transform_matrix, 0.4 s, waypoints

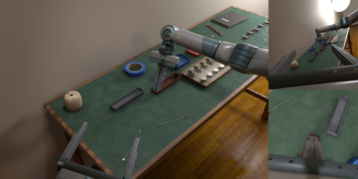R 759 -311 21, -6 47 -88, 99 12 0, 4. L 561 184 293, 43 -90 -7, -89 -41 -21, 128. Camera 225 460 801, 51 -58 -64, -78 -63 -5
right matrix: -0.104 0.993 -0.055 0.759 0.873 0.118 0.473 -0.311 0.476 0.001 -0.879 0.021; gripper: 0.004
left matrix: -0.164 -0.888 0.429 0.561 -0.156 -0.407 -0.900 0.184 0.974 -0.214 -0.072 0.293; gripper: 0.128

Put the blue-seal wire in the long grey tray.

right matrix: -0.104 0.993 -0.054 0.758 0.874 0.118 0.472 -0.311 0.475 0.002 -0.880 0.017; gripper: 0.007
left matrix: -0.165 -0.888 0.429 0.561 -0.155 -0.407 -0.900 0.185 0.974 -0.215 -0.071 0.293
